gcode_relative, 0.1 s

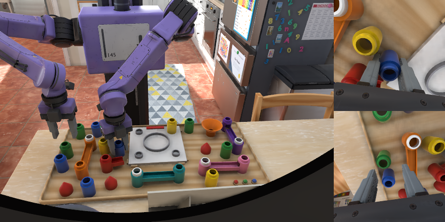R 442 -230 853, 0 -1 -100, 14 99 -1, 50. L 460 -64 777, 0 0 -100, -33 94 0, 37. Base. Camera 1100 -37 1349, -81 18 -55, 20 98 2

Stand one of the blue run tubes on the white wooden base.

T2 G91 G1 X5.8 Y12.9 Z10.3 A0.0 B0.0 C-6.2 S1.4
